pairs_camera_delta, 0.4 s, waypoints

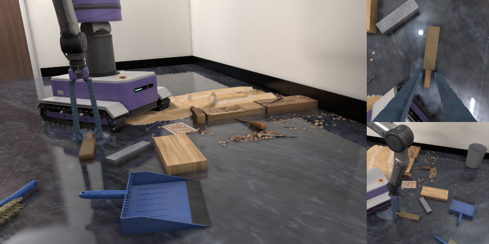R -429 58 1428, 4 93 36, -97 12 -19, 53. Camera 472, -6 -95 -29

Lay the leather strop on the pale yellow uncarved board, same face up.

position x=+0 y=+4 z=+0 rotation rx=-0.1 ry=+0.0 rz=+0.0 grip=-1
